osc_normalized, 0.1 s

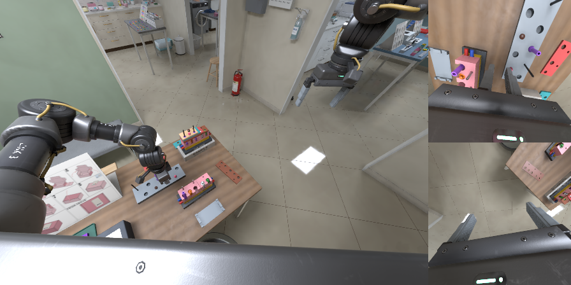R 560 -336 1315, 0 0 -100, 0 100 0, 110. L 413 255 951, -1 0 -100, 80 60 0, 24. Base. Camera 126 4 1620, 62 3 -78, 4 -100 0

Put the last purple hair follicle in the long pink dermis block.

[0.000, 0.000, 0.000, 0.000, 0.000, 0.000, -1.00, 0.074, 0.122, -0.035, 0.000, 0.000, 0.000, 0.57, 0.000, 0.000, 0.000]
